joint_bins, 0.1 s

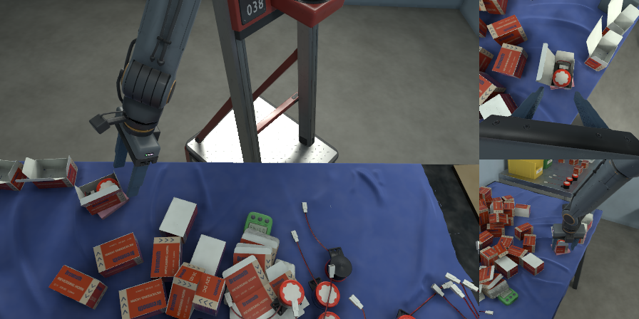R joints 84 42 103 -31 16 -129, 71 -684 64, -11 -37 -92, -96 28 0, 78. Torso joints 634. Camera 504 -807 742, -34 43 -83, 73 69 6

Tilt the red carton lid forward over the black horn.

127 125 125 140 135 117 156 128
